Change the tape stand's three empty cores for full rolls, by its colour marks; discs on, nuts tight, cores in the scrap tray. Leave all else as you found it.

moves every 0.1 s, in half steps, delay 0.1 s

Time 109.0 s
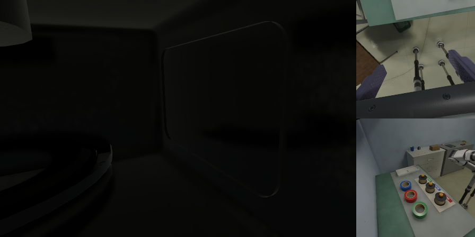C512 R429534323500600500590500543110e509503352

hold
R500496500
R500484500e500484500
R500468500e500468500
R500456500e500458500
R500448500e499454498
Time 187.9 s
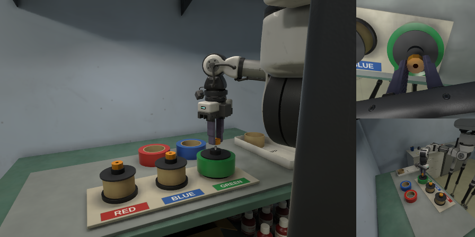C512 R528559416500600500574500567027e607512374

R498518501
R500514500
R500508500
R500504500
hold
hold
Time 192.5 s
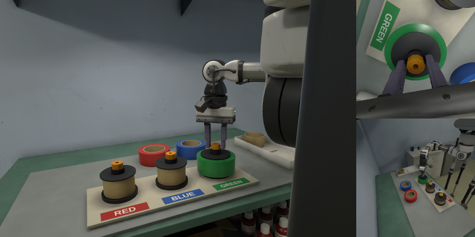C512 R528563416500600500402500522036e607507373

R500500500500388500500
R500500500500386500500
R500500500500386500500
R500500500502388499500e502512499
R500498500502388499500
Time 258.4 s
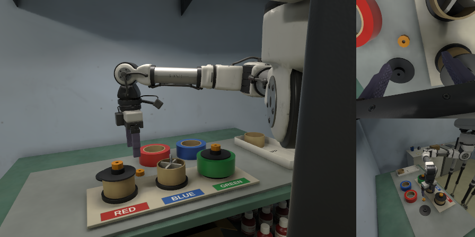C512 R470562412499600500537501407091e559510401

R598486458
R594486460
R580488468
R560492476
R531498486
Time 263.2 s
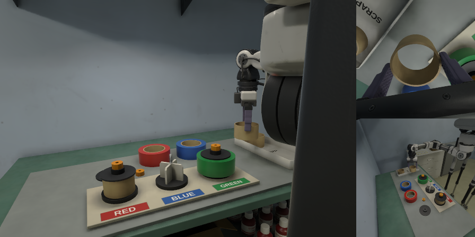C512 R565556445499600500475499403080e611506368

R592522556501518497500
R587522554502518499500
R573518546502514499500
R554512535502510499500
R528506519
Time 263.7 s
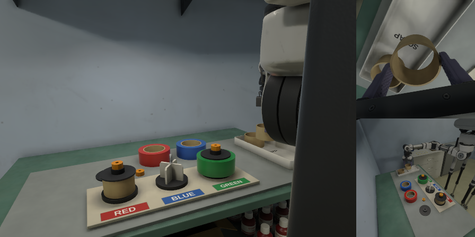C512 R588562458500600500461500408080e609508372

R507502505500502500500
hold
hold
R500524500
R500548500
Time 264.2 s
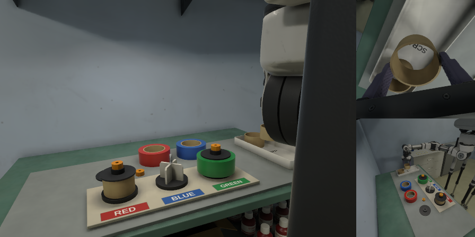C512 R590562460500600500459500409080e608509372

R500560500
R500556500e501534497
R500542500e501528497
R500524500
R500510500
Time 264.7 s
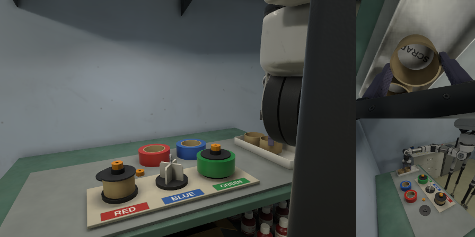C512 R590576460500600500459500409080e609516372

R500504500500500500516
hold
hold
hold
R500498500
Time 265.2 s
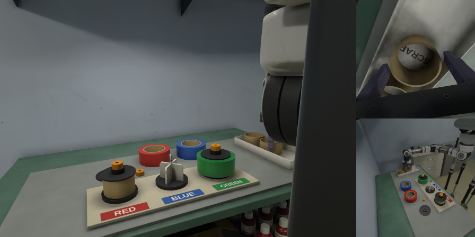C512 R590577460500600500459500409096e609517372

hold
hold
hold
R500472500
R493444499500498500500
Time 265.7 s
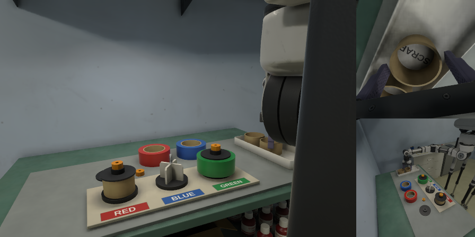C512 R590575460500600500459500409096e609515372

R471430497500486500500
R443434494500474500460
R415460492500470500460
R398492490500468500460
R392508491500468500500
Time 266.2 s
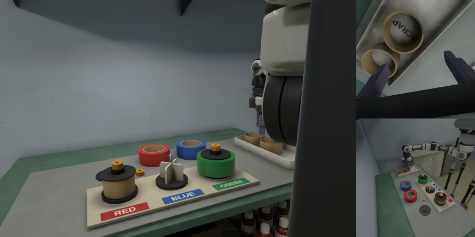C512 R573562458500600501480501402089e606509375

R391508489500468500460
R391508489500468500465
R391508489500468500500
R391510489498468501500
R391508489498468501500e450510539
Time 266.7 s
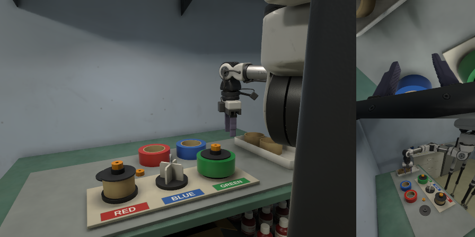C512 R543564455500600500511500401047e596510383

R391508489500468500500e448510538
R393508490500468500500e445510537
R412506491500474500500e452504529
R436506495501482502500
R465504498
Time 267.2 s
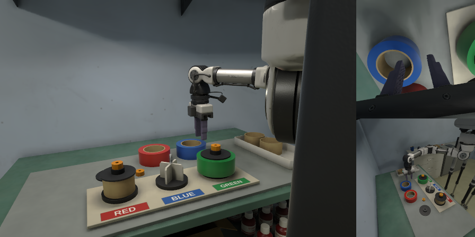C512 R518566453500600500536500407040e583512392

R488498499500498500500
hold
hold
R500524500
R502548499
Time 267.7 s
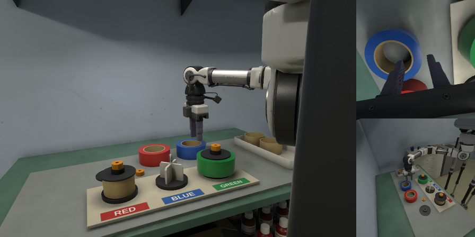C512 R516568453500600500537500407040e582512392

R502560499
R501556502
R500540500
R500524500
R500510500
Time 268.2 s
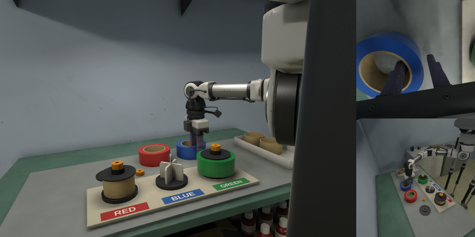C512 R517580453500600500537500407040e583518392

hold
hold
R500500500500500500460
hold
hold
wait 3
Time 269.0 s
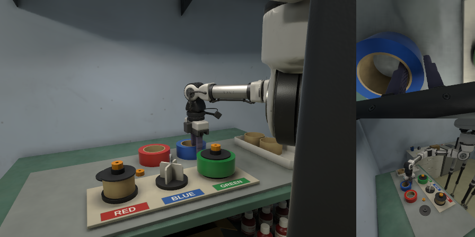C512 R517581453500600500537500407023e582518392

hold
hold
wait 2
R500482500
R499462498
R497432495
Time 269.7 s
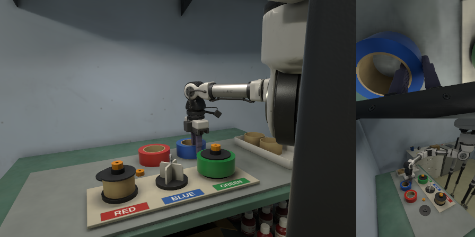C512 R517577453500600500537500407023e583516392

R496412484
R487420457
R480442431
R477462415
R473474408
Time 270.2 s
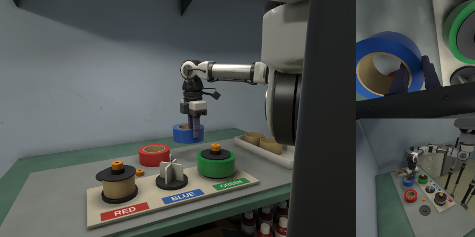C512 R513560439501600500537500407023e587507390

R472478406
R472480406
R472480406e508496494
R474480406
R474478406
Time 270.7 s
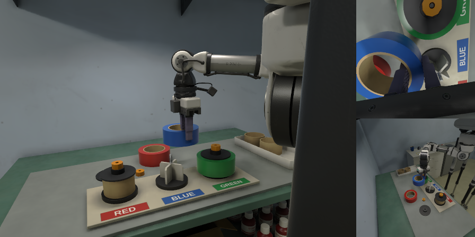C512 R505554414501600501537500407023e590505388

R472480406499500503500
R471496409
R475512416
R484530443
R492542472
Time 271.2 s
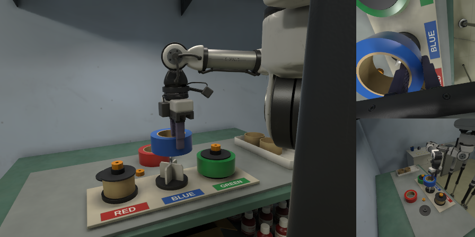C512 R499555392500600500537500407023e588504389

R496530493
hold
hold
hold
R500516500
R500534500
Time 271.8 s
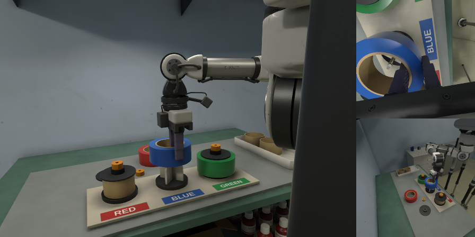C512 R498559391500600500537500407023e588506389

R500542500
R500542500
R500540500
R500538500
R500530500
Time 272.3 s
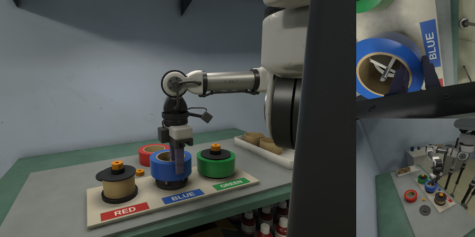C512 R498571391500600500537500407023e588512389

R500518500
R500506500
R500502500502500499511
hold
hold
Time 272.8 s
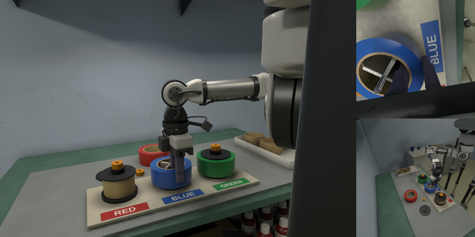C512 R498575391500600500537500407023e588513390

hold
hold
hold
hold
hold
R500472500
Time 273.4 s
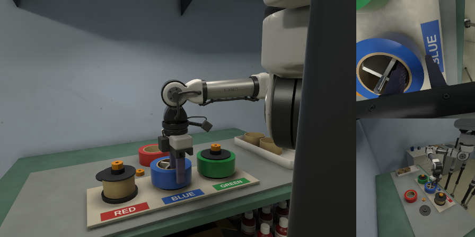C512 R498575391500600501537501407034e588513389

R500444500e502480499
R500418500
R496408502500500500516
R477416512
R454438524
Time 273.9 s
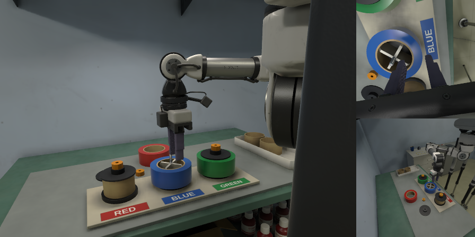C512 R496555392500600501537501407034e586503390

R433482537
R422520545498500501500
R417540548
R416542550
R417542549
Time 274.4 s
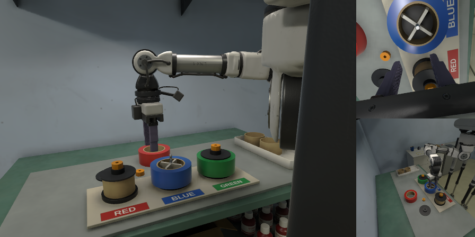C512 R476558404500600499537499407050e565504399

R417542548
R415542549
R416544550
R417544549
R421542548
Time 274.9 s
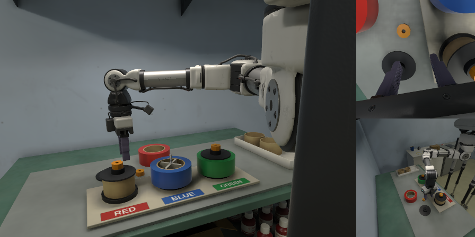C512 R453569417500600499537499407050e541509403

R433534539
R449526531
R472514516
R492506506
hold
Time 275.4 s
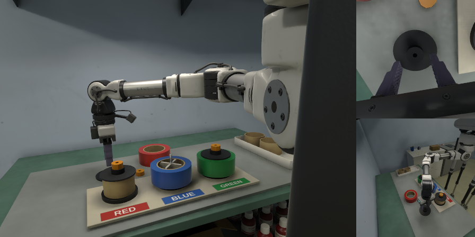C512 R442575424500600500537500407050e529512402

hold
R500514500
R500530500
R500536500
R500534500
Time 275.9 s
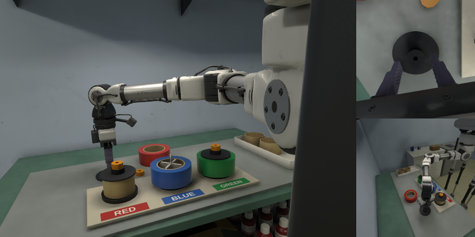C512 R442580424500600500537500407050e529515402

R500528500
R500520500
R500510500
hold
hold
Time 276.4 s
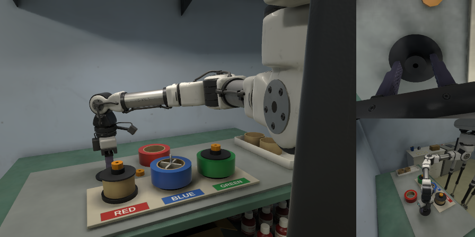C512 R442585424500600500537500407050e529517402

R500500500500500500460
R500500500500500500460
R500500500500500500460
hold
hold
R500500500500500500464
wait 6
R504482498
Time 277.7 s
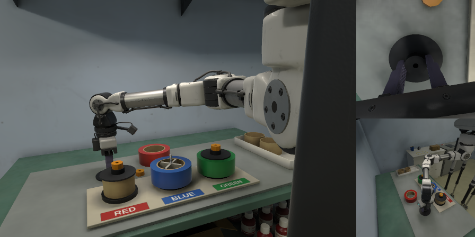C512 R442585424500600500537500407035e529517402

R512462496e514488506
R536442486
R561434475
R580438468
R589448463
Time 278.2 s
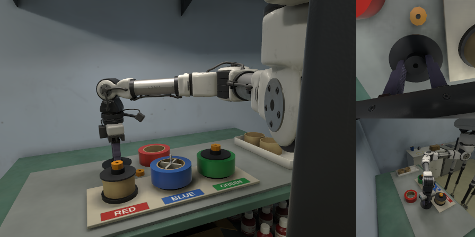C512 R454570419499600501537501407035e543510403

R591454462
R593454461
R593454463
R593454461
R594458460
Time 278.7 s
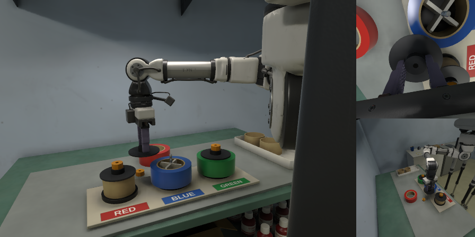C512 R479557409499600501537501407035e568503398

R591470462
R567500472e560508473
R539528484
R517526494
R504510498
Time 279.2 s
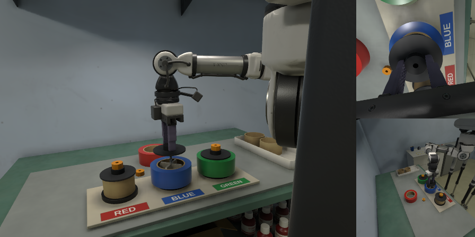C512 R494558403499600500537500407035e583505392

hold
hold
R500500500
R500504500
R500508500
R500512500
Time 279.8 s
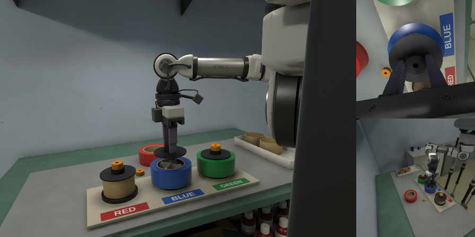C512 R494559402500600500537500407035e583505392

R500512500
R500510500
R500512500
R502512499
R502512499
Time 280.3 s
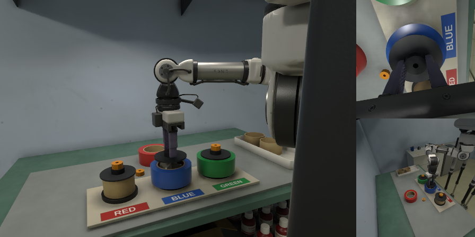C512 R494562402500600500537500407035e583507392

R500510500
R500510500
R500510500
R500512500
R500512500
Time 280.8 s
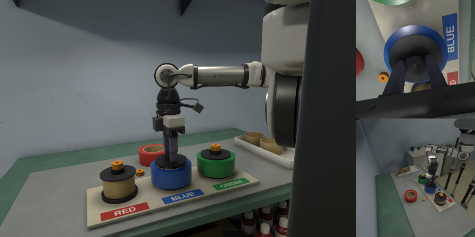C512 R494565402500600500537500407035e583508392

R500510500
R500506500
hold
R500502500500500500515
hold
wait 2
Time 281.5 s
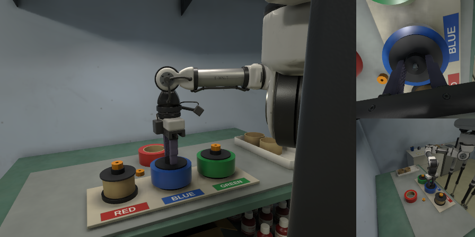C512 R494566402500600500537500407039e583509392

hold
hold
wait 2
R500476500
R497452504500494500500
R481442515500464500500
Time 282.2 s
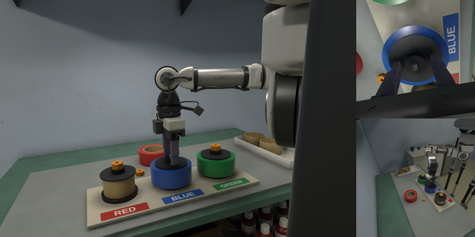C512 R494563402499600500537500407050e583506392

R462448526499432498494
R444484540501418497500
R435522549502416499500
R430542552500414500500
R432546551500414500500
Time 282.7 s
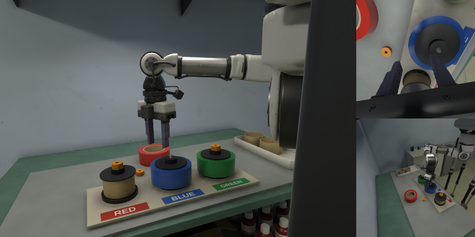C512 R481559412500600500586500449045e567507399

R437554548503414501500
R445560542503418501500
R463560528503432501500
R481552515503452501500e481532503
R494530505500474500500
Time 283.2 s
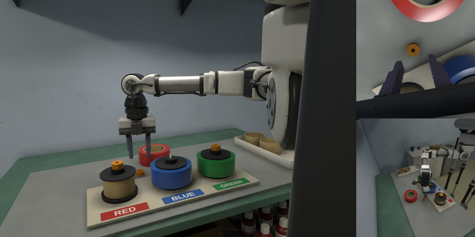C512 R467573422500600500598500518044e554515402

hold
hold
R502502499
hold
hold
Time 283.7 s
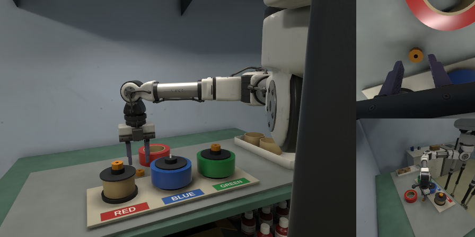C512 R467576423500600500597500525044e554516402

R500514500
R499528498
R499536498
R500534500
R501526502
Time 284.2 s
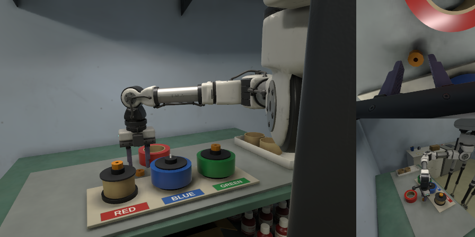C512 R467582423500600500597500525044e554519402

R500518500
R500510500
R500504500
hold
R500500500500500500460
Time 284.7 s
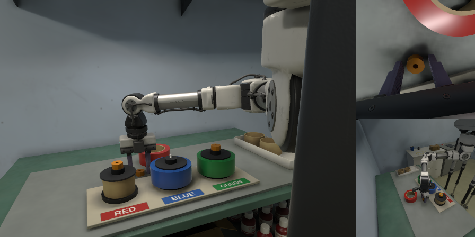C512 R467586423500600500597500525044e554521402

R500500500500500500460
R500500500500500500460
hold
R500500500500500500462
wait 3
R500484500
